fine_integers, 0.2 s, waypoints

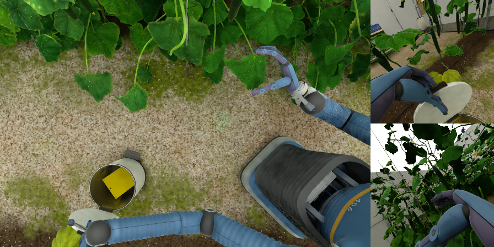R 674 -82 848, 73 69 1, 66 -70 29, 116, tips 15 -27 139, 23 111 142, 6 111 142, -11 111 137. L 704 818 605, 33 14 -93, 47 -88 3, 48, tips 15 -10 144, 23 -73 142, 6 -73 142, -11 -74 137. Camera 700 228 1722, 3 -2 -100, -71 -71 0
67431,-8200,84781,-17376,-10136,-19702,11620,1504,-2703,13872,2303,11070,14223,604,11095,14215,-1054,11149,13747,70372,81781,60498,-29406,-7381,-5537,4777,1521,-1030,14403,2315,-7330,14178,585,-7285,14212,-1058,-7353,13728

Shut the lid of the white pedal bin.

67446,-8198,84767,-17365,-10133,-19698,11620,1502,-2701,13873,2305,11069,14224,607,11094,14215,-1056,11148,13747,72380,78301,59920,-28000,-6459,-5292,4822,1504,-975,14377,2313,-7333,14175,581,-7267,14206,-1055,-7373,13710
